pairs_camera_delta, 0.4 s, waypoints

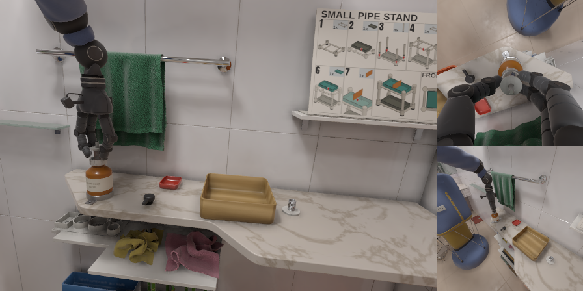R -349 16 675, -6 97 25, -86 -18 48, 30, tips 0 -27 176, 15 26 178, -15 26 178. Camera 345, 7 -97 -25

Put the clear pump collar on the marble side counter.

position x=+1 y=-2 z=+2 rotation rx=+2.8 ry=-44.2 rz=-11.6 grip=-15 thumb thumb_x=+0 thumb_y=+11 thumb_z=-4 index index_x=+0 index_y=-10 index_z=-3 middle middle_x=+0 middle_y=-10 middle_z=-3
